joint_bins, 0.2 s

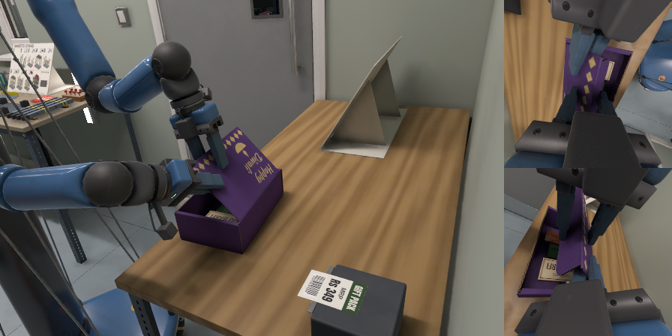R joints 19 -7 107 59 -72 -117, 517 -174 140, 63 64 -44, 70 -24 67, 8. L joints -39 25 91 -4 -101 -76, 510 -117 159, 23 -10 -97, -88 39 -25, 40. Torso joints 741. Base. Camera 645 -819 513, -7 88 -47, 99 2 -10

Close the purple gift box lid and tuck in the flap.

128 128 128 128 128 128 66 128 128 128 128 128 128 101 128 128 128 128
